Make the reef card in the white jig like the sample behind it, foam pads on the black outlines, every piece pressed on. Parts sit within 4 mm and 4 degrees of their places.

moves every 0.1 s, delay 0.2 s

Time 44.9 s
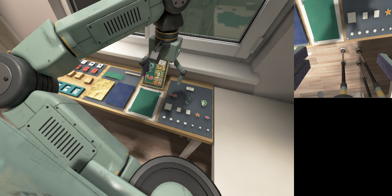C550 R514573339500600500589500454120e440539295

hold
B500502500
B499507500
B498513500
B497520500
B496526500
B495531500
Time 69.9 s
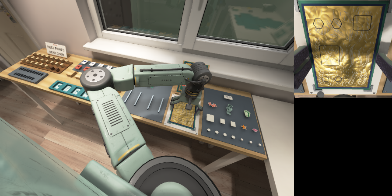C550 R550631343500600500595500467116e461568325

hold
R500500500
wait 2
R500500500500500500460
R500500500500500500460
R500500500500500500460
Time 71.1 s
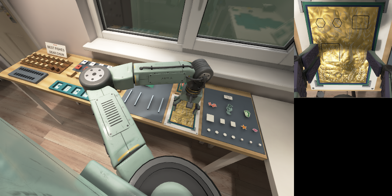C550 R550629343500600500595500467080e461568325

hold
hold
R500501500
R500502500
R500503500
R500504500
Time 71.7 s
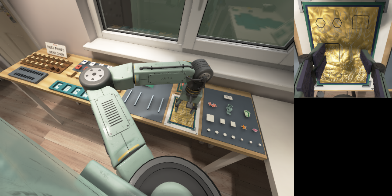C550 R550630343500600500595500467066e461568325

R500505500
hold
hold
R500505500499500500497
R500505500499500500509
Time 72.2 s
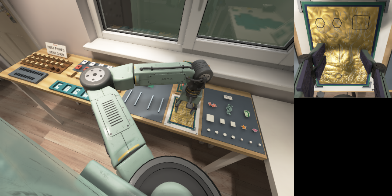C550 R550630343500600500595500467067e461568325

hold
R500505500500500500490
R500505500500500500509
hold
hold
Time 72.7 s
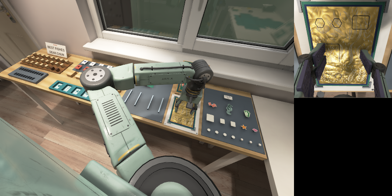C550 R550630343500600500595500467066e462568325

hold
hold
R499498500
R500492500
R507484500500504500500
R516480499500509500491e513488507
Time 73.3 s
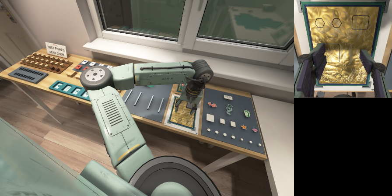C550 R550630343500600500595500467066e462568325

R527483498500515500500e523489512
R537488497500521500500e533493516
R546492497500526500500e542498519
R550496497500529500500e546499518
R551499497500530499500
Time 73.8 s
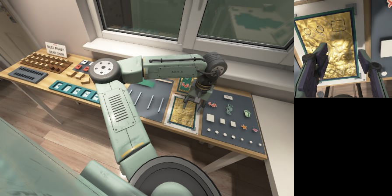C550 R560621342500600500586500449057e471563330

R551500496500529499500
R552500496500530500500
R551500497500529500500e551502507
R551501497500530499500e549499503
R551501496500530499500
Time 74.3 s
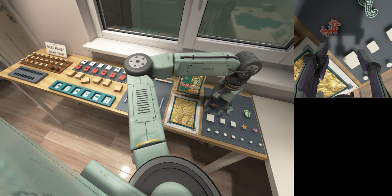C550 R587620340499600500548500412057e497564338

R552501496501530499500
R551500497501529499500
R547501497500527499500e546500492
R541502498500523499500
R532503499501518499500
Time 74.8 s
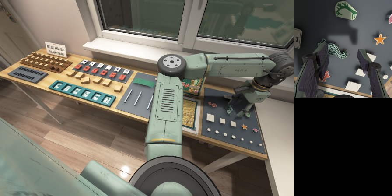C550 R616620338499600499490499400057e529565336

R521506499501512499500
R510507500501506499500
R503506500500502499500
R500504501
hold
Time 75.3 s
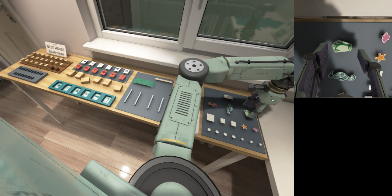C550 R628623338500600500467500406057e539567334

hold
hold
R500502500
R501504501
R501507501
R501508500
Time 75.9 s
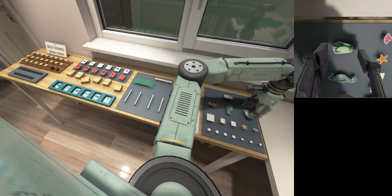C550 R628623338500600500467500406057e538567334

R500507500
R500505500
R500503500
hold
hold
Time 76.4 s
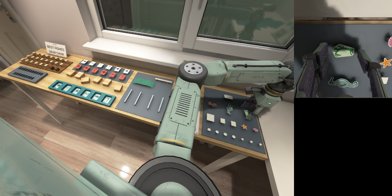C550 R629627338500600500467500406057e539569334

hold
R500501500
R500503500
R500505500
R500506500
R500505500
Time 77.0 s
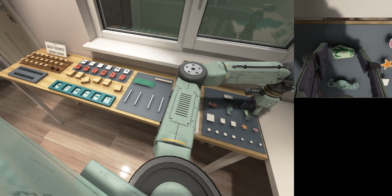C550 R629628338500600500467500406057e539570334

R500504500
hold
hold
hold
R500497500
R500492500e499493500
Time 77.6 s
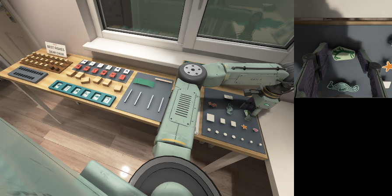C550 R629629338500600500467500406057e539571334

R500492500
hold
hold
hold
hold
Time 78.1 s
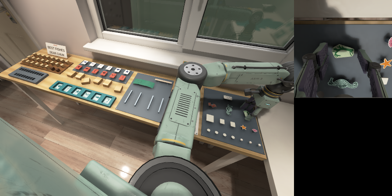C550 R629629338500600500467500406057e539570334

hold
hold
R500500500500500500483
hold
hold
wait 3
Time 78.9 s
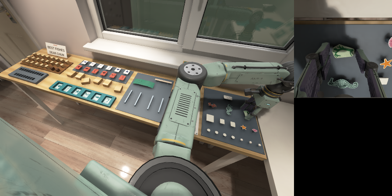C550 R629628338500600500467500406042e539570334

R500498500
R500494500
R496489500
R488485500
R477486501
R465489501e467492508
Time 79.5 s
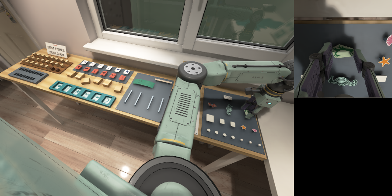C550 R628626338500600500467500406042e538569334

R455493501
R448496501
R444497501
R444499500e446499502
R443500501e444497498
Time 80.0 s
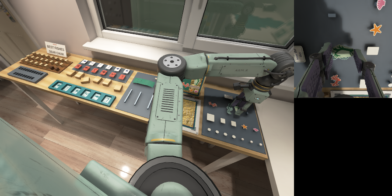C550 R609619338501600500467500406042e519565338

R445500501
R445501501
R443501501
R446503501e450503485
R451506501e454501483
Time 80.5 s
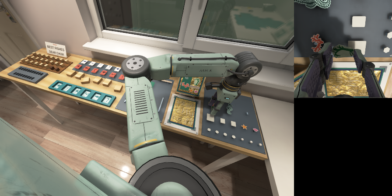C550 R580619338501600500467501406042e489566336

R460510500
R470515500
R483516500
R493515500
R499511500
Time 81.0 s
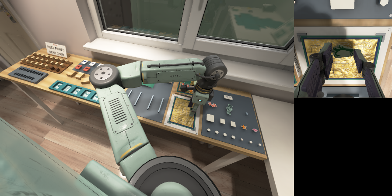C550 R555625339501600500467500406042e465571328

R500507501
R500503500
R500501500
hold
hold
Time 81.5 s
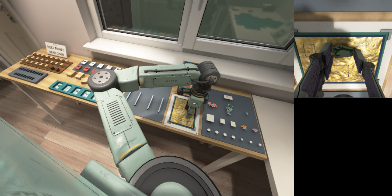C550 R555629339500600500467500406042e465573327

R501500499
R501500498
hold
R500500499500500500507
hold
hold
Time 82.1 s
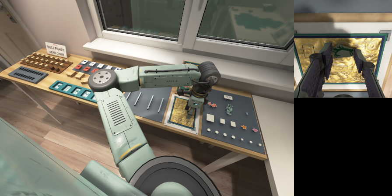C550 R555629338500600500467500406042e465573328

hold
hold
R500498500
R500496500
R500496500
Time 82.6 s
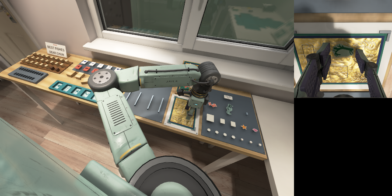C550 R555629338500600500467500406049e465573328

hold
hold
hold
R507499511505501499500
R513499520509501497500
R511501516507500498500
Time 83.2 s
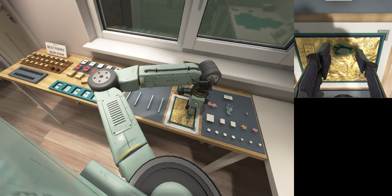C550 R555628338500600500467500406049e465572328

R504503506e501499501
R501505501e499500500
R500506500e498502500
Re499502499
R500505500
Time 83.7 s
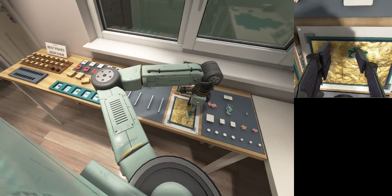C550 R559629344502600508466509406049e468572329

hold
hold
hold
hold
R500498501
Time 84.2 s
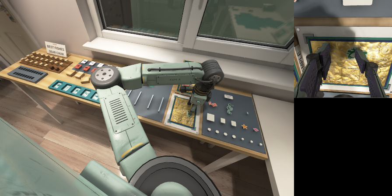C550 R559628344502600508466508406049e468571329

R501492500
R507485497
R515482493500500499475
R527485489499500500500
R536490485e536490514
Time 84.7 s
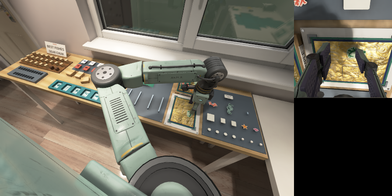C550 R561623343502600508466508406049e469569329

R545494481499499501500e545489515
R550496478498499500500
R550499478498500500500
R550500478498500500500
R550501478498499501500e554497505
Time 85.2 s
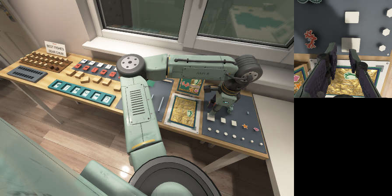C550 R585618333502600505467505406024e494564337

R551500478e556495501
R551500479499499500500e553499498
R550501479498500499500e550502495
R546503480498500499500e547500492
R540506483
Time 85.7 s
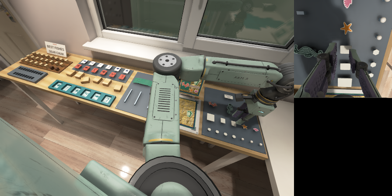C550 R609619322500600502468502405024e518564338

R530509487499500500500
R521511491
R510512496
R503511499
R500509501
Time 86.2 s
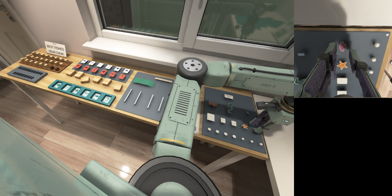C550 R626624315499600500468500405024e538567334

R500506501
R500503500
hold
hold
hold
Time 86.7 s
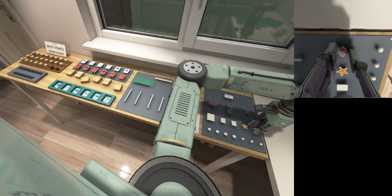C550 R626626315500600500468500405024e538568334

R500500500500499500490
hold
R500500500500500500500
hold
hold
hold
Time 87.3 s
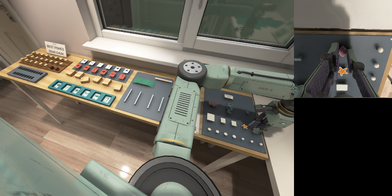C550 R626626315500600500469500405015e538568334

R500497500
R500493500
R496489501
R489486502e488489503
R477486503
R466489504
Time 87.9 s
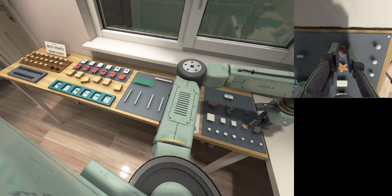C550 R625623315500600500469500405015e537567334

R456494505
R449496506e450499508
R445498507e446498505
R445499507e444501502
R445500507e446502498
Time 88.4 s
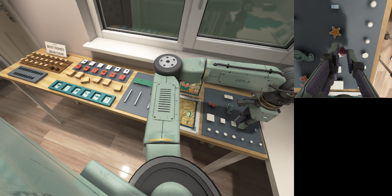C550 R601619318501600500469501405015e513565339

R445500507e445501494
R444501507
R445501507
R448503506
R451505506e449505481
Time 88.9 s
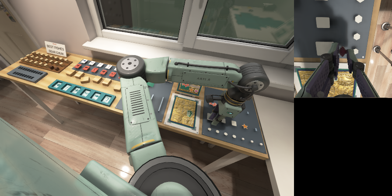C550 R572619322501600500469501405015e483566335

R460510505
R471515504
R483517502
R493514501
R499510500
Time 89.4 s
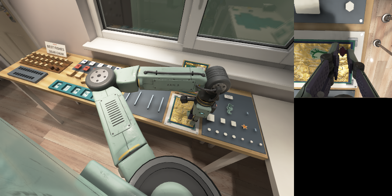C550 R553625324500600500469500405015e463572326

R501506500
R500504500
hold
R500500500
hold
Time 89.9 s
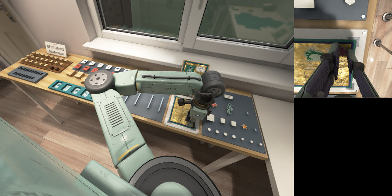C550 R553628324500600500469500405015e463573326

hold
hold
R500500500500500500507
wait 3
R500499500
R500496500
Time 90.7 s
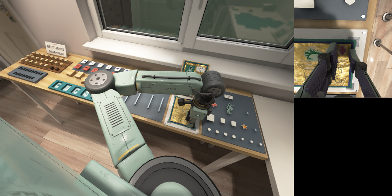C550 R553628324500600500469500405022e463573326

R500495500
hold
hold
hold
R505500505505500498500
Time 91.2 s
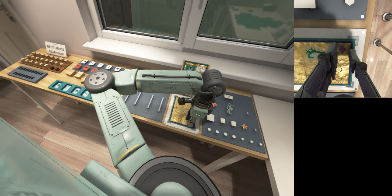C550 R553627324500600500469500405022e463573326

R509500509508500497500
R508501507507500498500
R503503503
R500505501
R499506500
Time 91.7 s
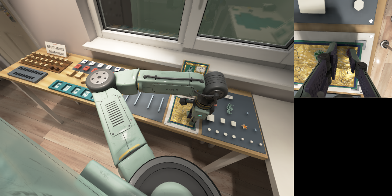C550 R556627326502600508469509405022e464572327

R499505500
R500505500
hold
hold
hold
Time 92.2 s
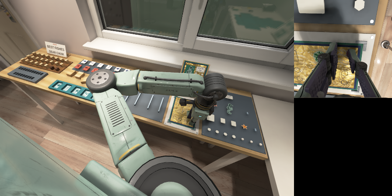C550 R556628327503600508469509405022e464573327

R500498501
R501492500e500491500
R507485499500497500500
R516482498500494500511
R529485496499490500500
